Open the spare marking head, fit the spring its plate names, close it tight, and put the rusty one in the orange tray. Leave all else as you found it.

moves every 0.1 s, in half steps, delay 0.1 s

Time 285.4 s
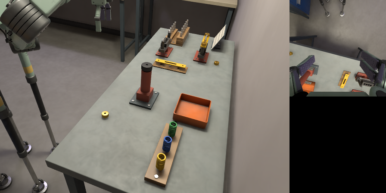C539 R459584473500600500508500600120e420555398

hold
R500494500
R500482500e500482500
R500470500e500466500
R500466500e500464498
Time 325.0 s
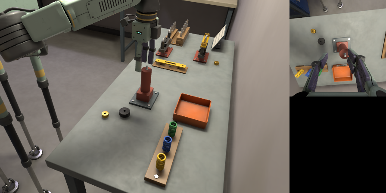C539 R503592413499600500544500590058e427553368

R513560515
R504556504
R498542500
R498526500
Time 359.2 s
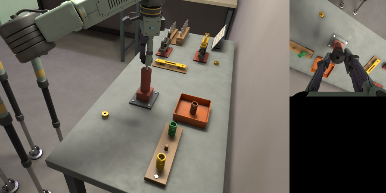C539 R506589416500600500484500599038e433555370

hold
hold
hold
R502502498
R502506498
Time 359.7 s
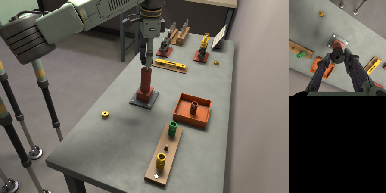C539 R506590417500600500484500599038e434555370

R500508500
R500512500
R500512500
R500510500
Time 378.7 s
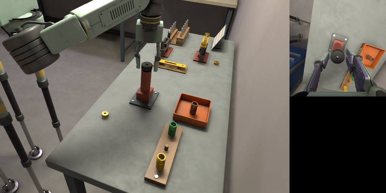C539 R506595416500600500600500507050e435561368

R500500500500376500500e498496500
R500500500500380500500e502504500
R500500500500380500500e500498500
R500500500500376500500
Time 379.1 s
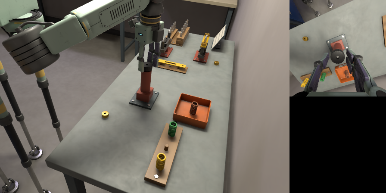C539 R506595416500600500558500581050e435561368

R500500500500386500460e498496500
R500502500500426500460
R500498500498474500460
R500500500500496500460
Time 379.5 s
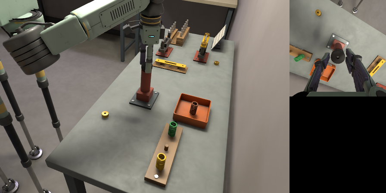C539 R506595416500600500486500599044e435561368

R500500500500500500490
R500500500500502500490
R500500500500502500490
hold
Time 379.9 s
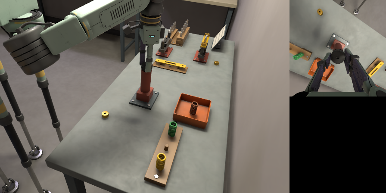C539 R506595416500600500484500599038e435561368

R502500500500508500500
R502500500500550500500e488476505
R500500500500594500500
R500500500500618500500
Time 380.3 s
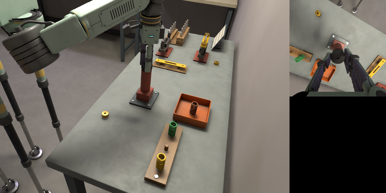C539 R506595416500600500498500600038e434559368

R502500500500622500500
R502500500500624500500e490480505
R502500500500624500500e500500500
R502500500498620500500e500498500
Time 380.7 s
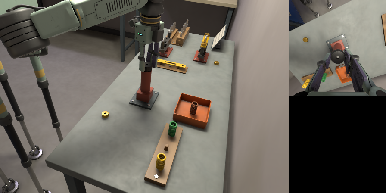C539 R506595416500600500577500564038e431552370

R502500500498620500500e502502500
R502500500500622500500e500498502
R502500500500622500500e500502500
R502500500500624500500e502500500
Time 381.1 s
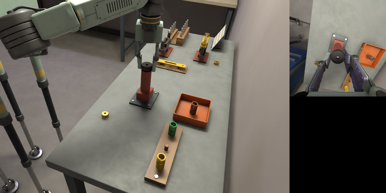C539 R506595416500600500598500482038e431553370

R502500500500622500500e500498500
R502500500500624500500e502502500
R502500498500622500500e500498502
R502500498500624500500e502502500
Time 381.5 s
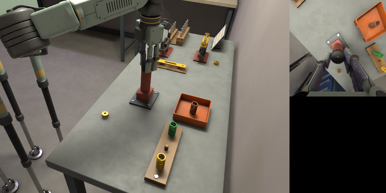C539 R506595417500600500547500412038e431553370

R502500498500620500500e500500500
R502500500500622500500e500500500
R502500500500620500500e502502500
R500500498500620500500e500500500
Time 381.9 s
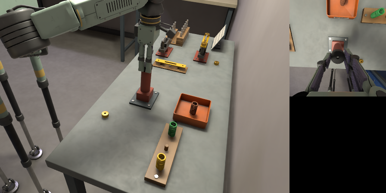C539 R506595417500600500459500409038e431552370

R500500498500620500500e502504500
R500500498500624500500e498498500
R500500500500620500500e500500500
R500500500500622500500
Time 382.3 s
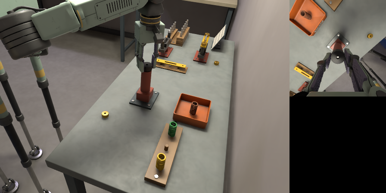C539 R506595416500600500403500475038e431553370

R500500500500616500500e487470511
R500500500500572500500
R500500500500526500500
hold
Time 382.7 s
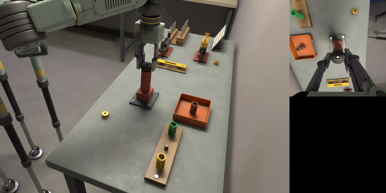C539 R506595416500600500412500548038e429549371

hold
R500500500500500500512
hold
hold
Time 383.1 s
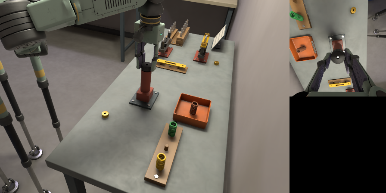C539 R506595416500600500413500549038e429548371

hold
R500500500500492500500
R500500500500450500500
R500500500500406500500
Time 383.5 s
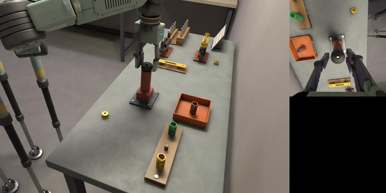C539 R506595416500600500412500547050e429548371

R500500500500384500500
R500500500500378500500
R500500500500380500500e523546490
R502502500500378500500
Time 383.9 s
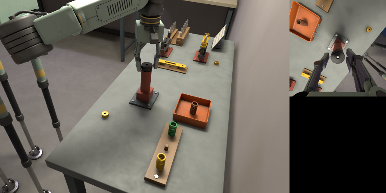C539 R506595416500600500404500472050e432556369

R502502500500378500500e508514497
R500500500498380500500e502498502
R498498500498376500500e498494502
R500500500500378500500e500502500
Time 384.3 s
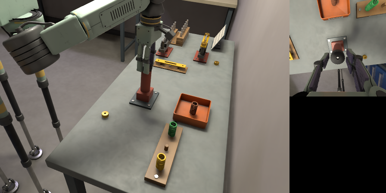C539 R506595416500600500462500407050e435561368

R500500500500378500500e498498500
R500500500500376500500e502502500
R500500500500378500500e500498500
R500500500500378500500e502502500
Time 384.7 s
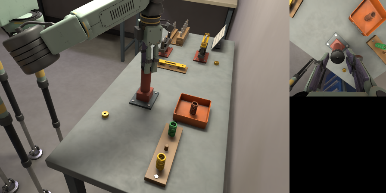C539 R506595416500600500549500413050e435561368

R500500500500378500500e498498500
R500500500500378500500e502502500
R500500500500378500500e500498500
R500500500500380500500e498494502
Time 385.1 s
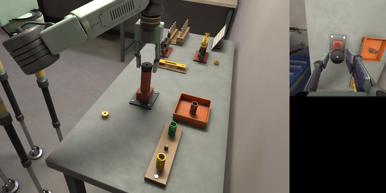C539 R506595416500600500599500484050e435561368

R500500500500378500500e500498502
R500500500500380500500e500500500
R500500500500380500500e502500500
R500500500500386500460e502502500
